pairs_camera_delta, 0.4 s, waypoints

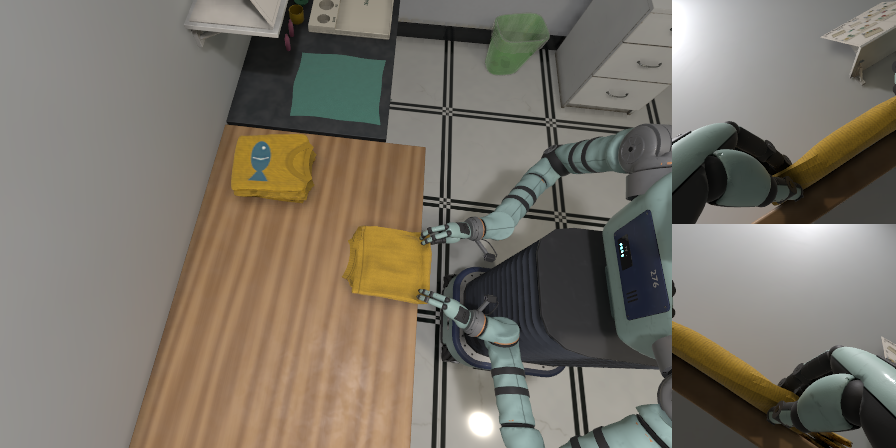R 246 51 942, -83 40 39, -54 -37 -76, 3, tips 12 42 104, 18 57 107, 3 58 106. L 226 182 891, -74 -24 63, 53 37 76, 4, tips 14 -41 104, 18 -57 107, 3 -58 105. Base. Camera 901, 0 -36 -93

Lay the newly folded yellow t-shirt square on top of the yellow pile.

R: position x=-3 y=-1 z=-2 rotation rx=+0.1 ry=+0.3 rz=-0.2 grip=-3 thumb thumb_x=+6 thumb_y=+36 thumb_z=-26 index index_x=-3 index_y=-35 index_z=-17 middle middle_x=+1 middle_y=-17 middle_z=-7 | L: position x=-3 y=-1 z=-2 rotation rx=-0.1 ry=+0.3 rz=-0.1 grip=-4 thumb thumb_x=+5 thumb_y=-38 thumb_z=-26 index index_x=-3 index_y=+35 index_z=-17 middle middle_x=+1 middle_y=+15 middle_z=-6 | base forward=+0 left=+0 turn_left=+0.0
